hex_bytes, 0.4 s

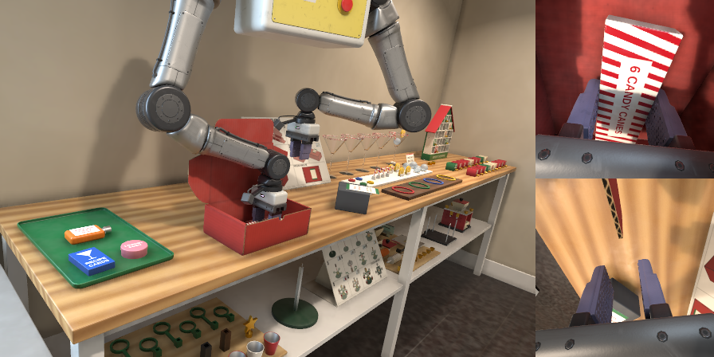R 128 228 1188, 0 100 0, -70 0 72, 30. L 38 398 997, -1 100 0, -70 0 71, 49. Base. Camera 1281, 3 26 97, 99 -11 0

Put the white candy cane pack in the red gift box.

800800800800800800AED8017FD8347FD80580E510800800800
